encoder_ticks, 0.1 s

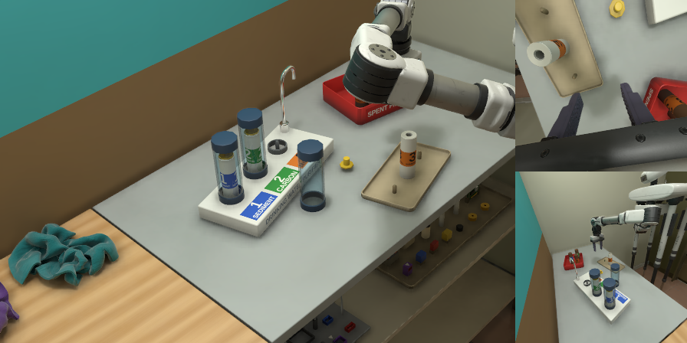R joints -53 111 87 119 71 82 -164, 652 -64 1018, 1 0 -100, 99 14 1, 54. Torso joints 666. Base. Camera -278 1194 1949, 61 -53 -59, -70 -71 -8
1441,3314,3038,3405,2852,2978,187,54,666,0,0,2048

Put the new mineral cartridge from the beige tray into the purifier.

1341,3316,3004,3515,2842,2966,192,54,666,0,0,2048
